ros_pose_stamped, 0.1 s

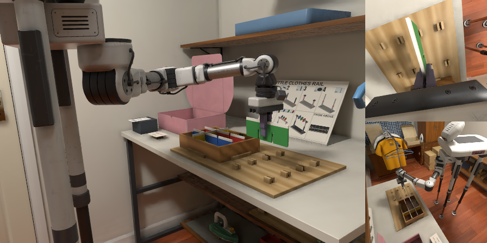R 728 57 140, 0 0 -100, -98 -21 0, 3. Base. Camera 227 -753 374, 25 95 -20, 96 -27 -5
pose: {position: {x: 0.7280, y: 0.0574, z: 0.1395}, orientation: {x: -0.778, y: 0.629, z: 0.001, w: 0.000}}
gripper: {position: 0.0034}
base: {forward: 0.0000, left: 0.0000, turn_left: 0.000}

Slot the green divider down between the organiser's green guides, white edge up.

pose: {position: {x: 0.7184, y: 0.1053, z: 0.1488}, orientation: {x: -0.675, y: 0.738, z: 0.001, w: 0.000}}
gripper: {position: 0.0004}
base: {forward: -0.0002, left: 0.0000, turn_left: 0.000}
